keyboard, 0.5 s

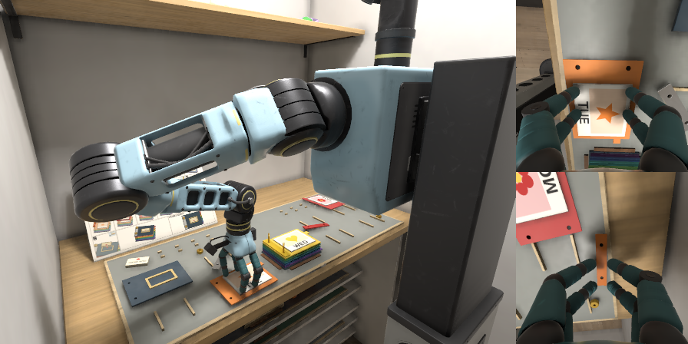R 429 438 1085, 0 100 0, 88 0 48, 14, tips 19 -15 131, 19 15 131, -19 15 131, -19 -15 131. L -52 465 610, 0 100 0, -62 0 79, 61, tips 19 39 131, 19 -38 131, -19 -38 131, -19 39 131. Base. Camera 501, 0 29 96, 100 1 0

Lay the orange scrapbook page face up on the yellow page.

R> x1 L> d18 r68 w68 x15 thumb 0 -6 -1 index 0 7 -2 middle 0 7 -2 ring 0 -7 -2
